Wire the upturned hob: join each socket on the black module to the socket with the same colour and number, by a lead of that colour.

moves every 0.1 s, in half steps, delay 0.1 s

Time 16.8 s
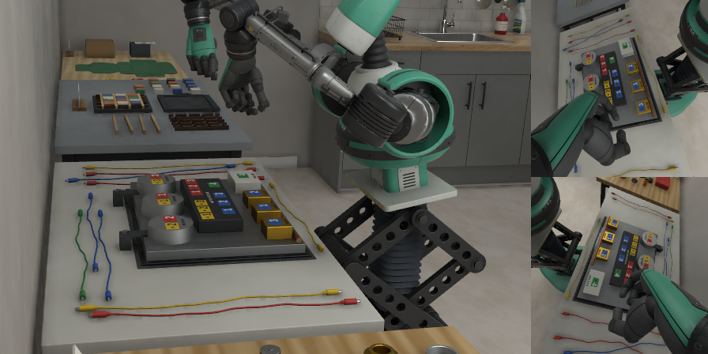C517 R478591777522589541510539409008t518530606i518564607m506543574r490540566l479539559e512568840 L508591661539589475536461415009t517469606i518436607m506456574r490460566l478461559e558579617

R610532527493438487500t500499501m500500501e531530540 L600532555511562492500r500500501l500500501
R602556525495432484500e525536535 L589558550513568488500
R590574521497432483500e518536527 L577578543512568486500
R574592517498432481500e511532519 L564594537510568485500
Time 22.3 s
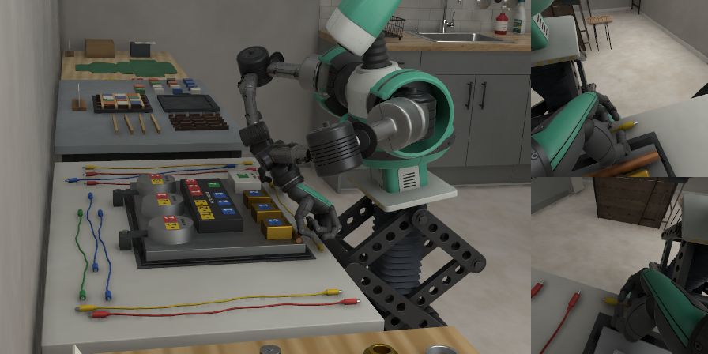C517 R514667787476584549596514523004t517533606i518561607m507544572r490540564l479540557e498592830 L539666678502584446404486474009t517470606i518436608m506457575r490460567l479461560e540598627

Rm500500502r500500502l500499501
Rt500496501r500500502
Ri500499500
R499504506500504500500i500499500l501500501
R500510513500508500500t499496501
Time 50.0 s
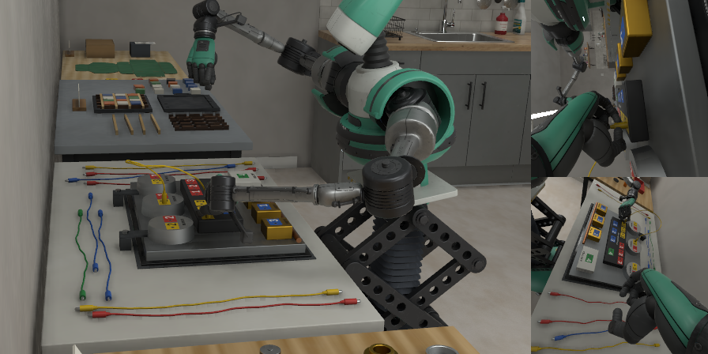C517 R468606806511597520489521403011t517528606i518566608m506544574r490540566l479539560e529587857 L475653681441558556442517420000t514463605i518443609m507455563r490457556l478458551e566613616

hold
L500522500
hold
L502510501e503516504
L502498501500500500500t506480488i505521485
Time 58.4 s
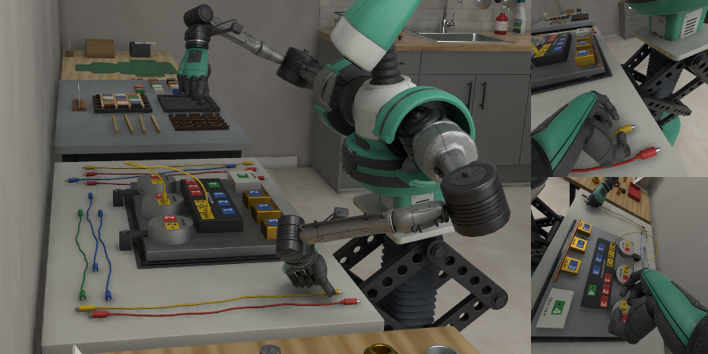C517 R467606755511597520489521403011t517528606i518566608m506544574r490540566l479539560e528588805 L542668617552584513524500403012t517472607i517434608m507456574r490460566l479461560e592600559

L502508501
L500510500
L500512500
L500512500
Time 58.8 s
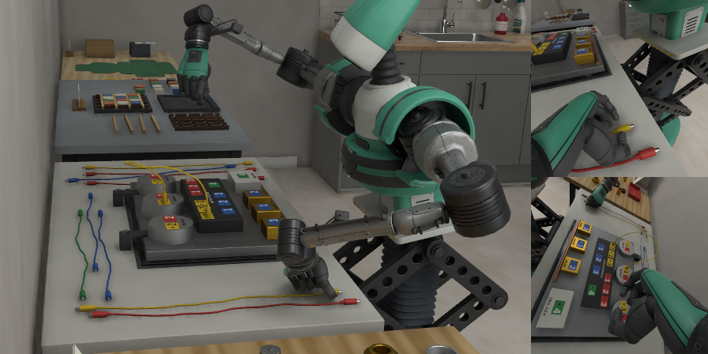C517 R467606755511597520489521403011t517528606i518566608m506544574r490540566l479539560e528588805 L542670617552584513524500403012t517472607i517434608m507456574r490460566l479461560e591600559

L500510500
L500510500
L500498500
hold
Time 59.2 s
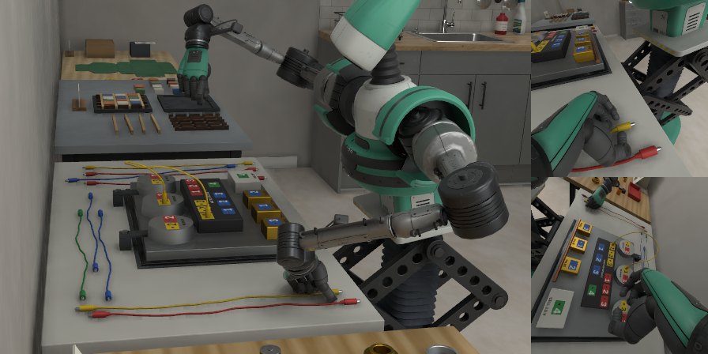C517 R467606755511597520489521403011t517528606i518566608m506544574r490540566l479539560e528588805 L542672617552584513524500403012t518472606i518434607m507456574r490460566l479461560e591601559

hold
hold
hold
hold
L502500496
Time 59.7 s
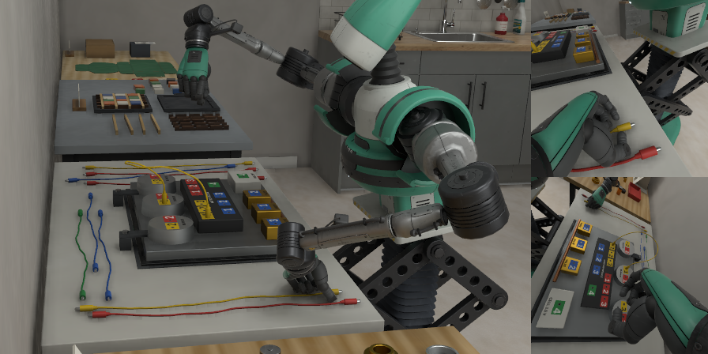C517 R467606755511597520489521403011t517528606i518566608m506544574r490540566l479539560e528588805 L542671617552584513524500403012t517472607i517434608m507456574r490460566l479461560e591600559

L503502495t500497500i500503500
L503502495t500495500i500505500
Li501505500
Li501505500
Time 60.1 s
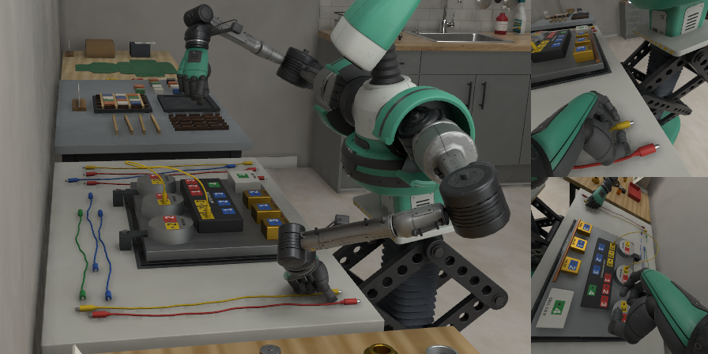C517 R467606755511597520489521403011t517528606i518566608m506544574r490540566l479539560e528588805 L542671616552584513524500403006t518468606i518438608m507456574r490460566l479461560e592600559

Li501505500
Lt500498500i501505500
Li500505500
Lt500501500i500501500
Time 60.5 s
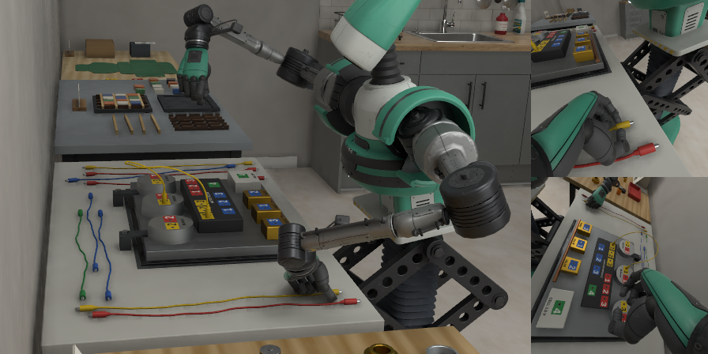C517 R467606755511597520489521403011t517528606i518566608m506544574r490540566l479539560e528588805 L542671616552584513524500403002t518467607i519443608m507456574r490460566l479461560e592600559

Lt500498498i500503498m500500499r500500499l500500499
Lt500494497i501505496m500500497r500500497l500500497
L500500500t500492496i501507496
Lt500496498i501504498m500500497r500500497
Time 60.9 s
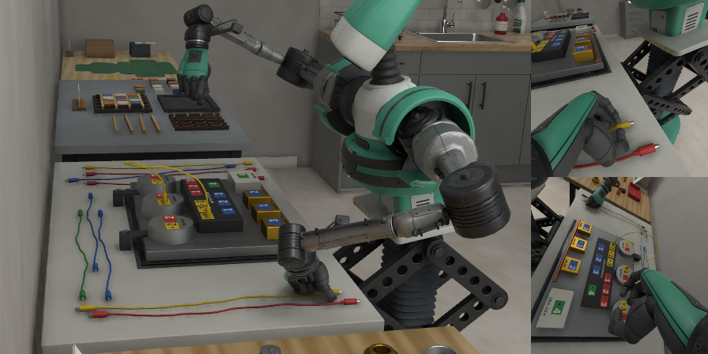C517 R467606755511597520489521403011t517528606i518566608m506544574r490540566l479539560e528588805 L542672616552584513524500403001t518466606i519444607m507456572r490460563l479461557e592600559

Lt500497499m500500497r500500497l501499498
Li501504499m500500497l501499498
Lm500500497r500500497l500499498
L500498500m500500497l500500498
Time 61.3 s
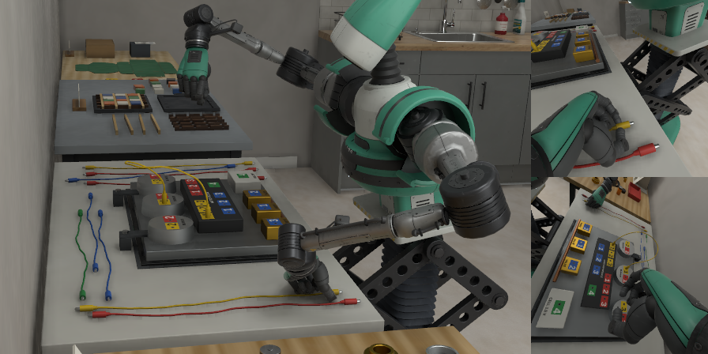C517 R467606755511597520489521403011t517528606i518566608m506544574r490540566l479539560e528588805 L542672616552584513524500403001t518466606i519444608m507456569r490460560l479460555e592600559

L500484500
L499464502499500502500m500500497r500499498l500499498
L493434505497498505500
L485408508496494512500
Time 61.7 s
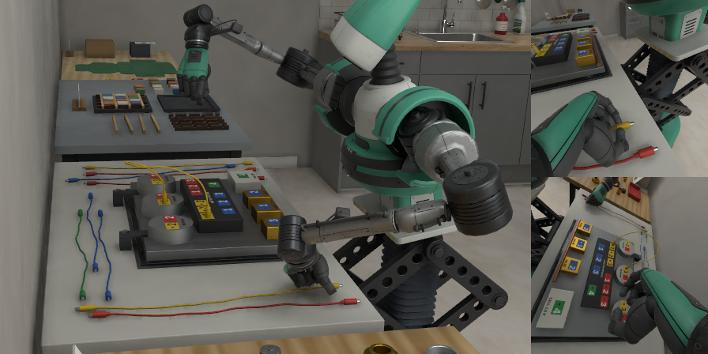C517 R467606755511597520489521403011t517528606i518566608m506544574r490540566l479539560e528588805 L542664616550585513525500403001t518466606i519444608m507456565r491459558l479459553e594598559

L469392516495488522500m500499499r499498499
L457390523493484532500t500496498i500505497l500500499
L443396532488482537500t501495498m500499499
L432406542486480540500t501494497i501506496m500500499r500499499
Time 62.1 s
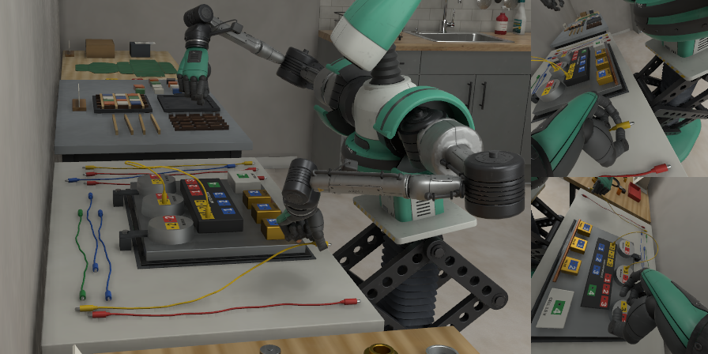C517 R467606755511597520489521403011t517528606i518566608m506544574r490540566l479539560e528588805 L532642621530595511535500406001t518466606i519444608m507455564r490458557l478459552e599592560

L423418551485480539500i502507496
L419428558485480539500t501493497i502508496m500500499
L415438567483480538500t500492496
L414448573483480538500t501491496i501509495l500500499e391506503
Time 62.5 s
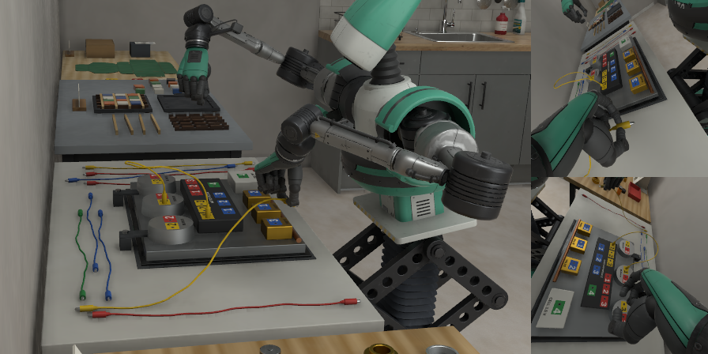C517 R467606755511597520489521403011t517528606i518566608m506544574r490540566l479539560e528588805 L513627632501600501548500412001t518466606i520444608m507455563r490457556l478459552e586594558

L415458580481480537500
L416466585478480538500
L417476593477478537500
L422484597475478537500
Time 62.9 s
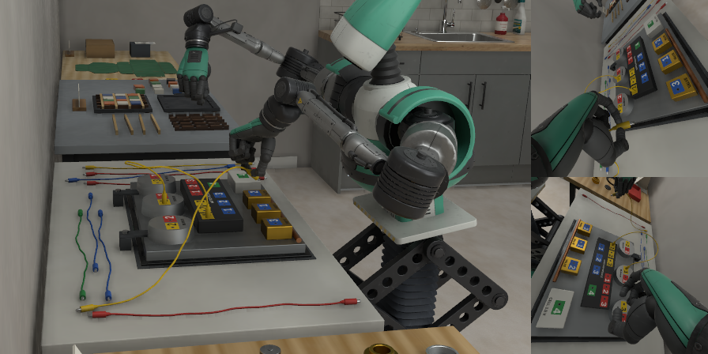C517 R467606755511597520489521403011t517528606i518566608m506544574r490540566l479539560e528588805 L494619649476596483560501420001t518466606i520444608m507455563r490457556l478459551e556594565

L430496603473480536500
L436506609471480535500
L446518611471478535500e378470640
L455530612470478532500e397472654
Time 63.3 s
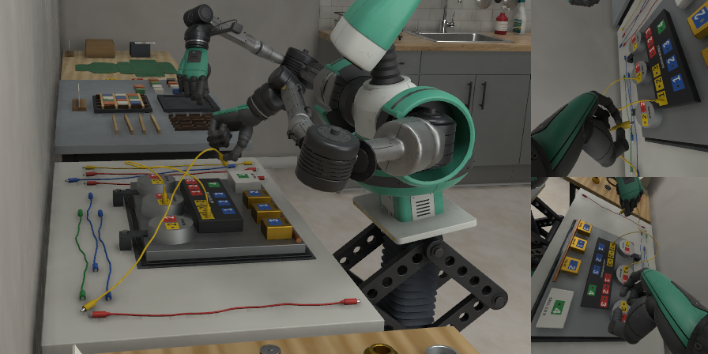C517 R467606755511597520489521403011t517528606i518566608m506544574r490540566l479539560e528588805 L480619670459582460571502430001t518466606i520445608m507455563r490457556l478459551e527589589

L464552605469480531500e420486657
L475572593468482528500e444504655
L484578563478486520500e469518614
L490578533487492512500
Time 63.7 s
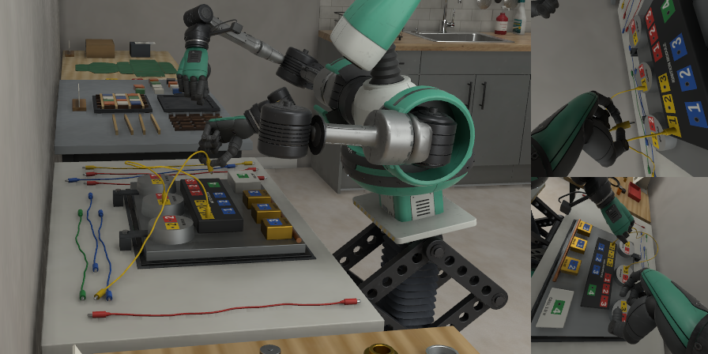C517 R467606755511597520489521403011t517528606i518566608m506544574r490540566l479539560e528588805 L473631689452564440580503440001t518466606i520445608m507455563r490457556l478459551e514588619

L492564507
L496542496
L498522495t501492496i500508496
Lt501495498i499505498r500500499
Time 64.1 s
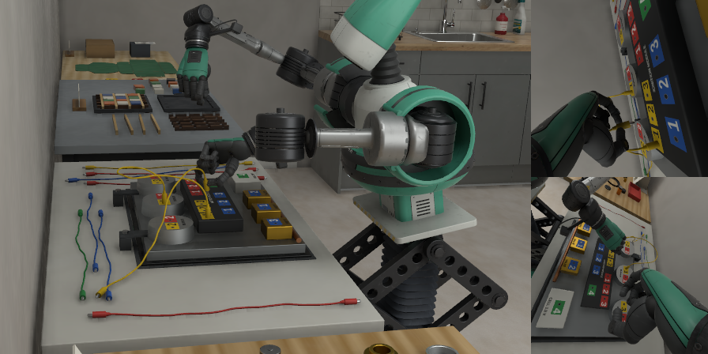C517 R467606755511597520489521403011t517528606i518566608m506544574r490540566l479539560e528588805 L472640690452561438580503441001t518466606i520445608m507455563r490457556l478459551e513593622

Lt502496498i500504498
Lt501496498m500500501r500500501l501500501
hold
hold
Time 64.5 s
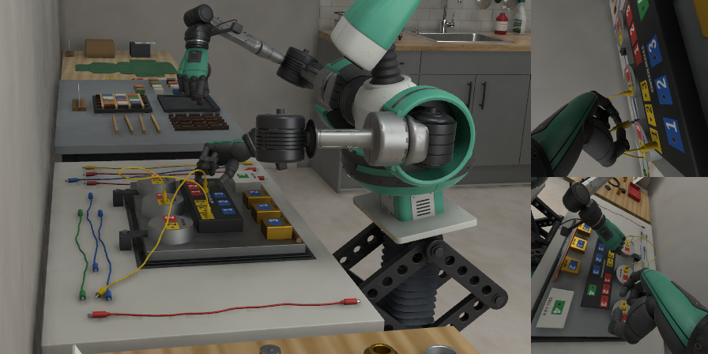C517 R467606755511597520489521403011t517528606i518566608m506544574r490540566l479539560e528588805 L472641690451561438580503440001t519466606i519444608m507455564r490457557l478459551e513593622

hold
hold
hold
L497520496495500506500
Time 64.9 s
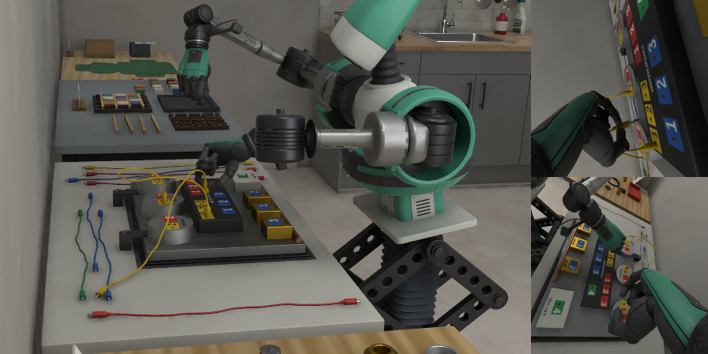C517 R467606755511597520489521403011t517528606i518566608m506544574r490540566l479539560e528588805 L472641690452561438580503440001t519466606i519444608m507455564r490457557l478459552e513593622

L496538496490500511500e498524513
L497538496492500512500e499532511
L498526499494500508500e501530507
L500518500e503526504
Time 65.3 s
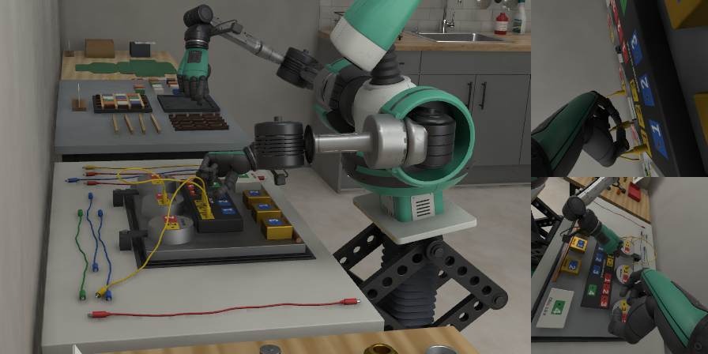C517 R467606755511597520489521403011t517528606i518566608m506544574r490540566l479539560e528588805 L471647689448554434580505440001t519466606i519444608m507455564r490457557l478459552e513598624

L502514501e503524499
L501512498e502524496
L501508498e502520496
L500504500i501505497e501512498
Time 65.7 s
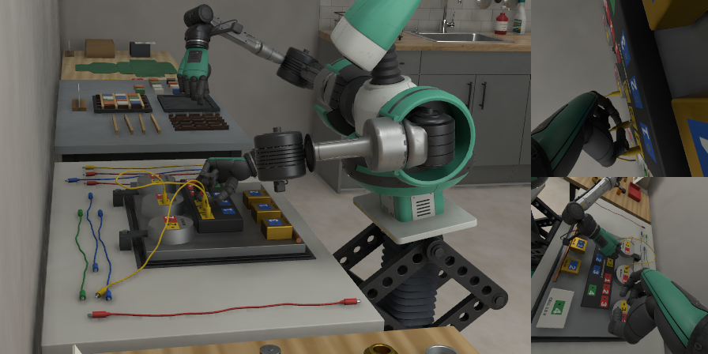C517 R467606755511597520489521403011t517528606i518566608m506544574r490540566l479539560e528588805 L472650689447554434580505440001t518466606i519444608m507455564r490457557l478459552e514603624

Lt501495498i501506497
Lt501494498m500500499r500500499
Lt501493497i501507496
L500504500t502490495i502510494
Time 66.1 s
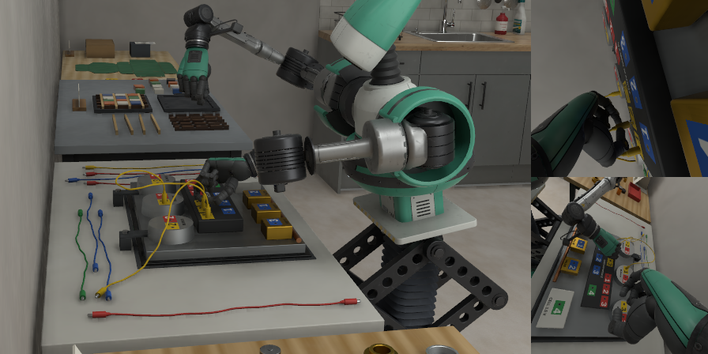C517 R467606755511597520489521403011t517528606i518566608m506544574r490540566l479539560e528588805 L472650689447554434580505440001t518466606i519444608m507455563r490457557l478459552e514603624

L500510500504500502500t503481489i504518488m500500501r500501501l500500501
L502516501508500502500t504473481i505525479
L503518499510500503500t505473481i503525478r499500500l500499500
L502518501512502504500t507472481i506525478m500500499l500500499
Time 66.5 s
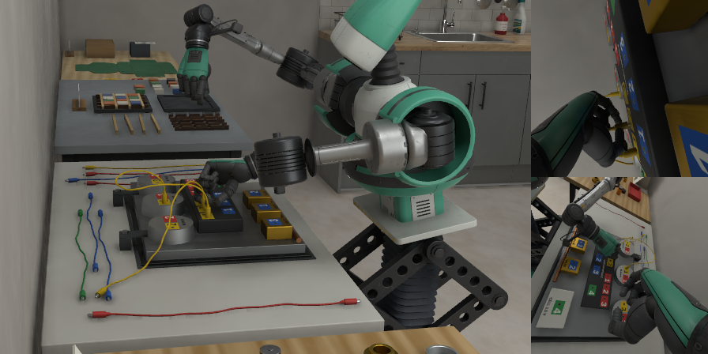C517 R468606755511597520489521403011t517528606i518566608m506544574r490540566l479539560e528588805 L472651689447556436580510441000t516465606i519444608m507455564r490458558l478458552e514605623

L501522503512502504500t507473481r500499498
L499526502510500503500
L499524502
hold
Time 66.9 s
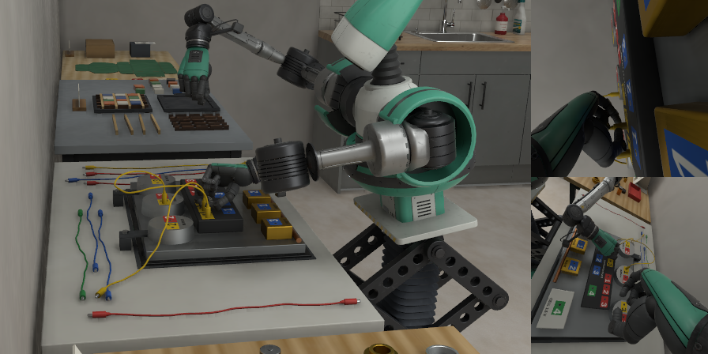C517 R468605755511597520489521403011t517528606i518566608m506544574r490540566l479539560e528588805 L472653689445558440580516442000t514464606i518444608m507455563r490457556l478459551e515607621

hold
hold
L497520501
L497522501
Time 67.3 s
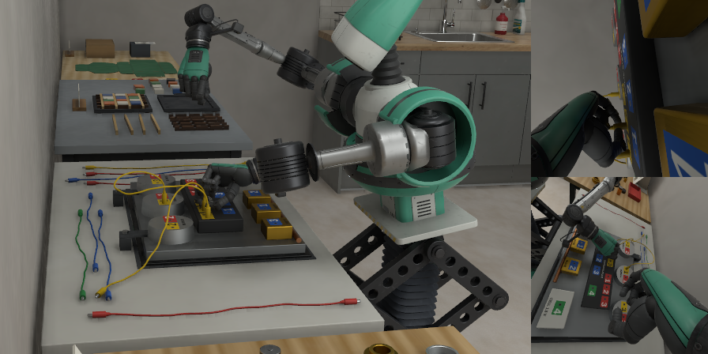C517 R468605755511597520489521403011t517528606i518566608m506544574r490540566l479539560e528588805 L472653689445558440580516442000t514464606i518444608m507455563r490457556l478459551e515607621

L498510499
L498498499500500500500t506479487i505521485
L498496499t502492496i502508496
Lt500501500i500499500
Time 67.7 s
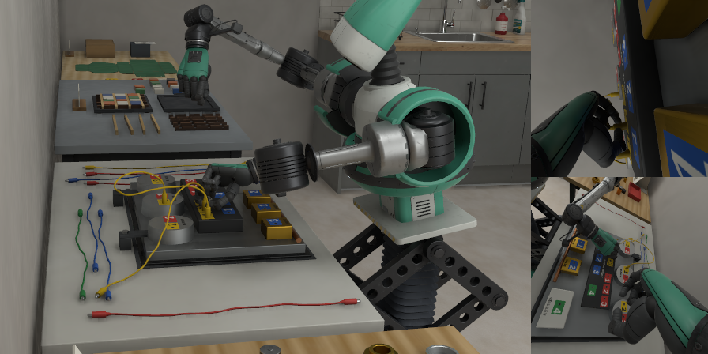C517 R467606755511597520489521403011t517528606i518566608m506544574r490540566l479539560e528588805 L472653689445558441580516442000t514465606i519444609m507455563r490457556l478459551e515607621

hold
Lt499502499i499498500
Lt499503500i499498500
Lt500506501i499493499m500500502r500501501l500501501
